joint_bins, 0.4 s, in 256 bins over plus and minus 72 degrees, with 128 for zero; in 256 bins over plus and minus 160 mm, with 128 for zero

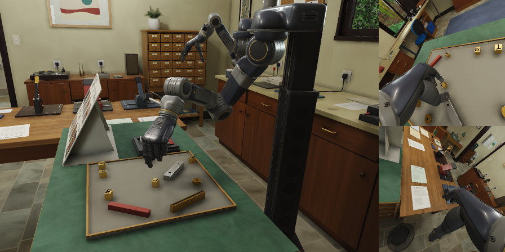R joints 93 72 -43 122 75 -108 27, 340 -401 312, 0 0 -100, 97 -26 0, 96, tips 15 -12 123, 21 106 124, 4 106 125, -13 107 122, -28 104 102. L joints -38 39 78 108 -46 -76 8, 426 403 76, -1 -2 -100, -45 -89 3, 18, tips 15 -24 124, 15 -70 126, 6 -43 74, -10 -40 66, -21 -39 60. Torso joints 582. Base. Camera 297 1156 446, 3 -95 -32, -100 -4 2

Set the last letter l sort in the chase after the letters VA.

128 128 128 128 128 128 128 255 128 128 128 128 128 128 128 128 128 128 128 128 128 128 128 135 125 131 122 131 136 132 48 128 128 128 128 128 128 128 128 128 128 128 128 128 128 128 128 128 128 128
